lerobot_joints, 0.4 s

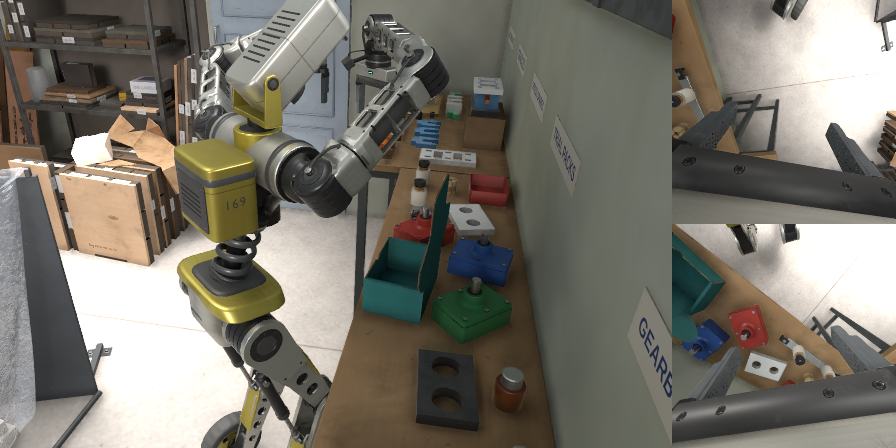R joints 129 6 -98 74 -52 97 -112, 404 25 340, 0 0 -100, 0 100 0, 110. L joints 126 59 -90 102 -64 115 -112, 373 289 335, 0 0 -100, -34 94 0, 110. Torso joints 401. Base. Camera -486 -936 718, 55 69 -47, 79 -62 1
{"right_j1.pos": 129.1, "right_j2.pos": 5.8, "right_j3.pos": -98.0, "right_j4.pos": 74.4, "right_j5.pos": -51.5, "right_j6.pos": 97.2, "right_j7.pos": -111.7, "right_grip.pos": 100, "left_j1.pos": 125.9, "left_j2.pos": 59.4, "left_j3.pos": -90.5, "left_j4.pos": 101.6, "left_j5.pos": -64.0, "left_j6.pos": 115.3, "left_j7.pos": -112.2, "left_grip.pos": 100, "t1.pos": 401.2, "forward.pos": 0.0, "left.pos": 0.0, "turn_left.pos": 0.0}

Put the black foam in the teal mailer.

{"right_j1.pos": 129.0, "right_j2.pos": 5.8, "right_j3.pos": -98.1, "right_j4.pos": 74.2, "right_j5.pos": -51.6, "right_j6.pos": 97.2, "right_j7.pos": -111.9, "right_grip.pos": 100, "left_j1.pos": 125.8, "left_j2.pos": 59.2, "left_j3.pos": -90.5, "left_j4.pos": 101.4, "left_j5.pos": -64.2, "left_j6.pos": 115.2, "left_j7.pos": -112.3, "left_grip.pos": 100, "t1.pos": 401.2, "forward.pos": 9.4, "left.pos": 0.0, "turn_left.pos": -1.0}
